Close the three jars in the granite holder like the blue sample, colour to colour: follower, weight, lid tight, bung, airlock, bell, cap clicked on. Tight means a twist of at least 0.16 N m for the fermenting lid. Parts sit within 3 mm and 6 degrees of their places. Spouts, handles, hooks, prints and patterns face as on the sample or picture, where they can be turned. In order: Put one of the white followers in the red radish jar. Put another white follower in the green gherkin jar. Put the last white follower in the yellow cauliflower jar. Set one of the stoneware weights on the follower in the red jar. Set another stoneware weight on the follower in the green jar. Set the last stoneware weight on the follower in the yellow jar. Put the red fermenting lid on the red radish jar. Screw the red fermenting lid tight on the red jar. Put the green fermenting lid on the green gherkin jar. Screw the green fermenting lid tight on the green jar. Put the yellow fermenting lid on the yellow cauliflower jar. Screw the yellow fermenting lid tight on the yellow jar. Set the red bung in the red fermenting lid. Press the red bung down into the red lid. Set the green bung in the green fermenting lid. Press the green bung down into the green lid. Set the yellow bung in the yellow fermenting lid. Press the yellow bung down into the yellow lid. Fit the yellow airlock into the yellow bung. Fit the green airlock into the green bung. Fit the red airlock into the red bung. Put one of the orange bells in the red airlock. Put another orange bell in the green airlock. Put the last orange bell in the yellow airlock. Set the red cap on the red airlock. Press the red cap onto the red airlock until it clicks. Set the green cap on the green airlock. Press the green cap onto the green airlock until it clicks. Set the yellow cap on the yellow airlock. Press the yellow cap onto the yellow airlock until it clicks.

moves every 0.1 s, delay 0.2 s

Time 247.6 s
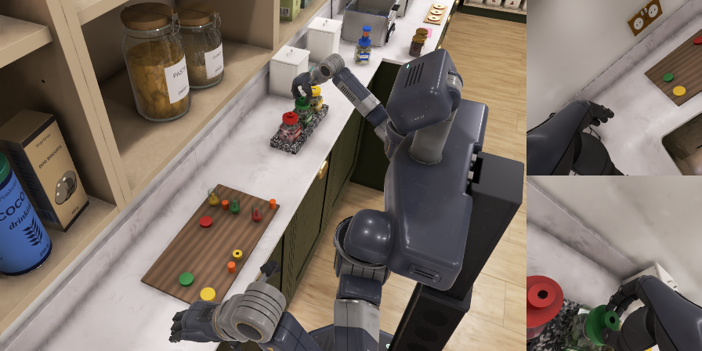C543 R537724602506598519428491569020t514528624i524564625m506564625r490543556l478542551e608715537 L474696347500600500590500456096t515512623i521394624m504394625r487393622l472396602e537705310

R503500502492500508500
R504501502490500510500
R504501502491500509500
R502500501495500505500
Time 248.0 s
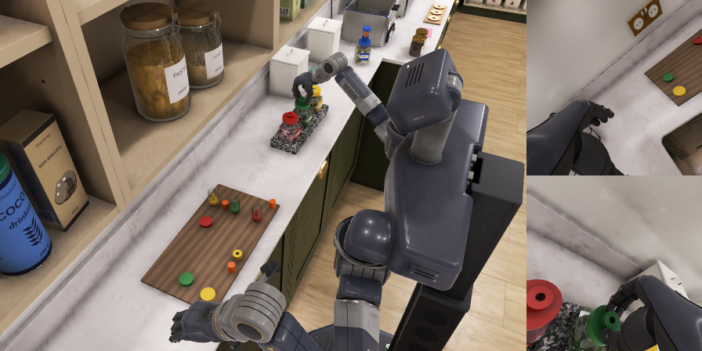C543 R537724602496600508429491570020t514528624i524564625m506563625r490543556l478542551e608715536 L474696347500600500590500456096t515512623i521394624m504394625r487393622l472396602e537705310

R501500500498500502500
hold
hold
Rt501509498i500497499m500495498
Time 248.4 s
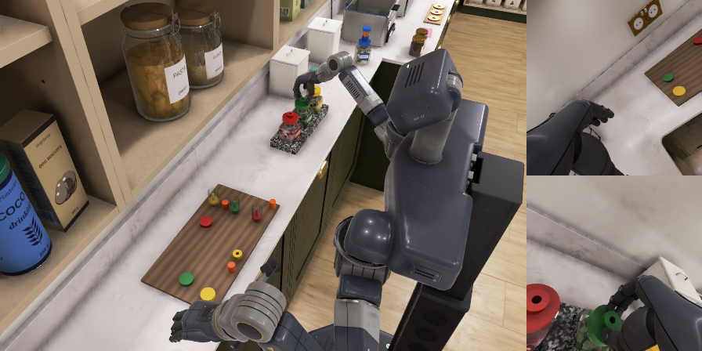C543 R537725602491600503429491570020t514528624i524564625m506564625r490543556l478542551e608716536 L474696347500600500590500456096t515512623i521394624m504394625r487393622l472396602e537705310

Rt500503500i500499500m500498500
Rt500499500i500501500m500501500
R501499499500500499500t500498500i500502500m500502500e502496502
R500495500498500495500t500497500i500503500m500503500
R500491501497500492500t500496500i500504500m500504500
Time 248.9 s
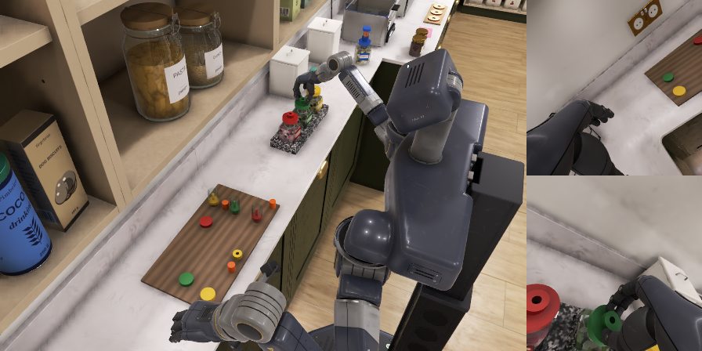C543 R537725602492600503429492570023t514527624i524565625m506565625r490543556l478542551e608715537 L474696347500600500590500456096t515512623i521394624m504394625r487393622l472396602e537705310

R500489500498500494500t501496500i500504500m500505500r500499502l501498502
R500489499t501506500i500496500m500495500r500497510l501497508
R501493499t501513500i500489500m500488500
Ri500489500
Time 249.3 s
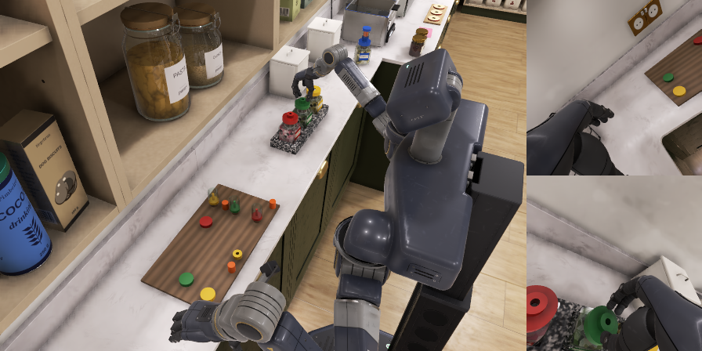C543 R537721602500600500429500570029t515524625i524568625m506569626r490541560l479540554e606709540 L474696347500600500590500456096t515512623i521394624m504394625r487393622l472396602e537705310

Rt501514496i499494498m500494497r500501501l500500501
Rt500502500i500498500m500498500r500500501l500500501
Rt501512496i499494499m500493498r500500499l500500499
Rt503525488i498487495m499486494r500500497l500500498
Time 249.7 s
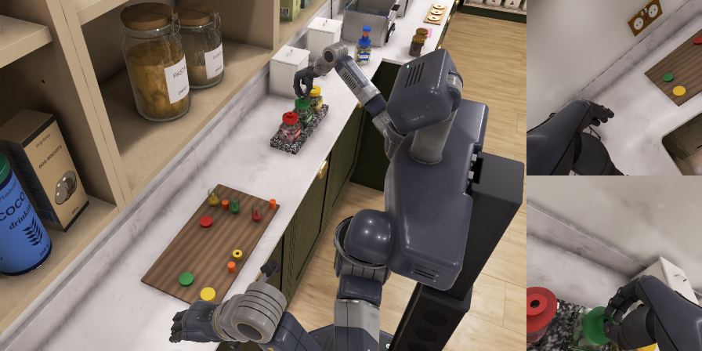C543 R537720602500600500429500570003t516540623i523558624m506557624r490540566l479539559e606709540 L474696347500600500590500456096t515512623i521394624m504394625r487393622l472396602e537705310

R501501499t500502500i500499500m500499500r500501500l501500500
R501503499t499490503i500504501m501506502r500500502l500500501
R501505500r500500502
R501507500i500502501l500500501
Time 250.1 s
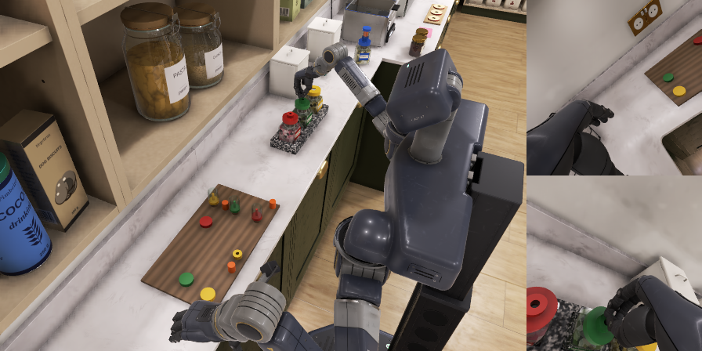C543 R537721602500600500429500570000t516543622i524556625m506554624r490540565l479539559e606709540 L474696347500600500590500456096t515512623i521394624m504394625r487393622l472396602e537705310

R501511499
R501517499t500498501
R501521500
R501525500
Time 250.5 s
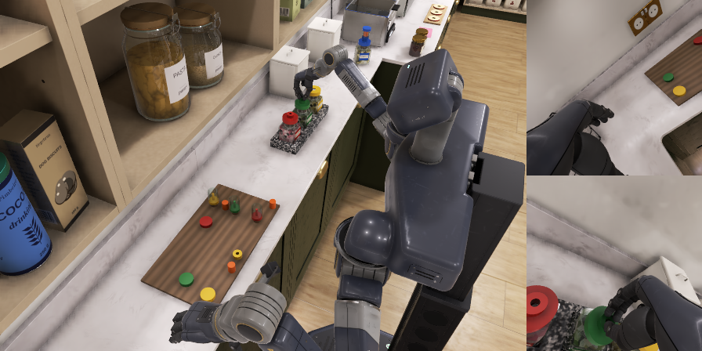C543 R537722602498600502429498570004t515538623i523557625m506557625r490540566l479539560e606711539 L474696347500600500590500456096t515512623i521394624m504394625r487393622l472396602e537705310

R501526500t501504499i500497499m500498499r500500499l500500499
Rr500500497l500500498
R500526501l501500497
Rr500500497
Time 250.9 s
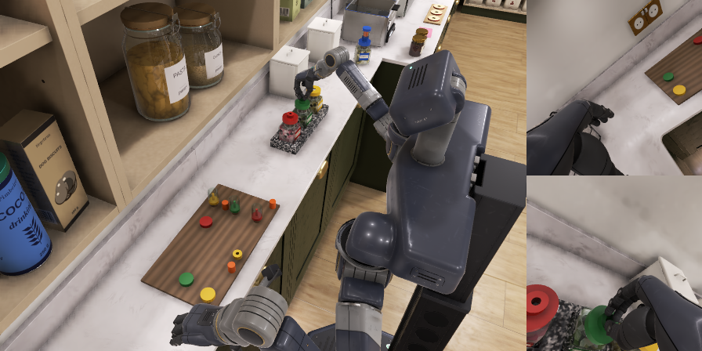C543 R537722602497600503429496571002t515539623i523558625m506556624r490540564l478539558e606711539 L474696346500600500590500456096t515512623i521394624m504394625r487393622l472396602e537705310

R500525501
R500519501t501501500i500497499r500500499
R500511501t500498501i500499500m500502501r500500502l500500501
R500495500t500495501i500501500m500503501l500500503e500490505
R499480497t500491501i500505500m500507501
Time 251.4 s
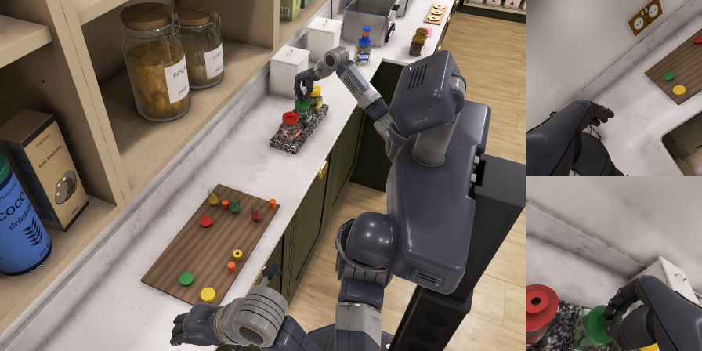C543 R537722602498600502429498570003t515539623i524558625m506556624r490540563l479539557e606711539 L474696347500600500590500456096t515512623i521394624m504394625r487393622l472396602e537705310

R494476482500497500500t500484501i500514500m500514501r500500502
R490484463500494500500t500485500i500515500m500515500
R487495453500493500500
R484504451500493500500t500495500i500504500e500514493
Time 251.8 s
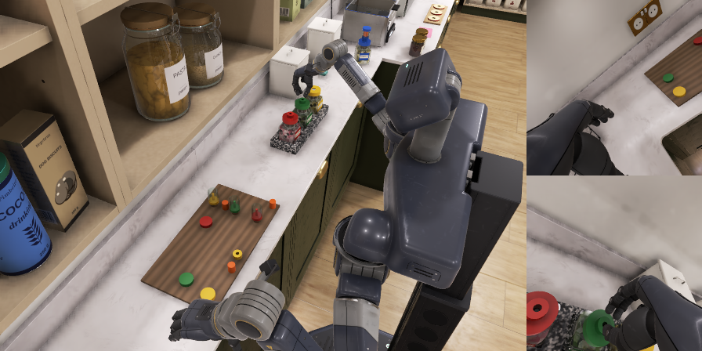C543 R535716597500600500427500568025t515527624i524567625m506567625r490540565l479539559e606708541 L474696348500600500590500456096t515512623i521394624m504394625r487393622l472396602e537705310

R483508451500493500500e499514493
R484509451499492500500e497514493
R484508450499492500500e494513493
R484508450500492500500e492512493
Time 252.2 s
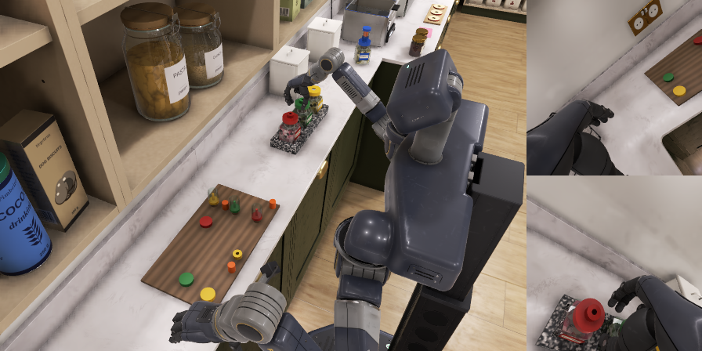C543 R528717575500600501420499560040t515519624i524574625m506574625r490540566l479539559e605715537 L474696347500600500590500456096t515512623i521394624m504394625r487393622l472396602e537705310

R483508450500492500500e491511494
R484508450499493500500e489509494
R484507450499493500500e487508495
R484508451499492500500e485508495
